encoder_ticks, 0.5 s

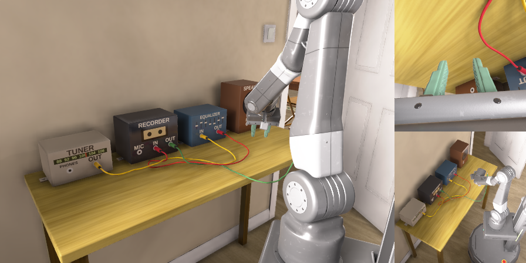R joints 46 13 118 -35 23 55, 279 -376 84, 18 -50 -85, 95 32 1, 36. Torso joints 290. Camera 75 656 446, 38 -86 -33, -91 -41 1
2573,2201,3388,1651,2305,2671,36,290

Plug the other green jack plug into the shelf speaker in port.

2755,2231,3387,1576,2286,2756,36,290
